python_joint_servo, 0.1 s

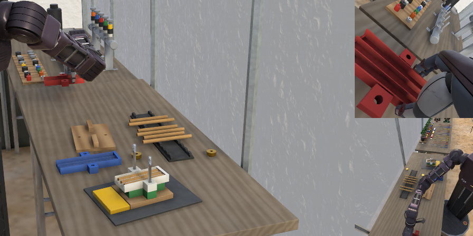R joints 51 16 -48 71 42 -64 4, 613 -21 74, 0 0 -100, 83 55 0, 53, tips 14 11 105, 19 77 107, 5 75 105, -8 34 50, -18 33 45. Torso joints 707. Base. Camera -1231 -935 676, 90 24 -35, 26 -96 2
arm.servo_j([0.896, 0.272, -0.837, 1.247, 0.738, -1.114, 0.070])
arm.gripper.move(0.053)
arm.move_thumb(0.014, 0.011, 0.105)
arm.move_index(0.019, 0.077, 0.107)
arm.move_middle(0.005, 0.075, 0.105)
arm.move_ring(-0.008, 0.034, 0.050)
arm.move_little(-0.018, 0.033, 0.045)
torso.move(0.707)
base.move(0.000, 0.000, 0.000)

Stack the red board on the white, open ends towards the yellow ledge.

arm.servo_j([0.973, 0.293, -0.821, 1.333, 0.777, -1.241, 0.116])
arm.gripper.move(0.038)
arm.move_thumb(0.014, 0.039, 0.098)
arm.move_index(0.019, 0.069, 0.108)
arm.move_middle(0.005, 0.054, 0.101)
arm.move_ring(-0.008, 0.034, 0.048)
arm.move_little(-0.017, 0.033, 0.045)
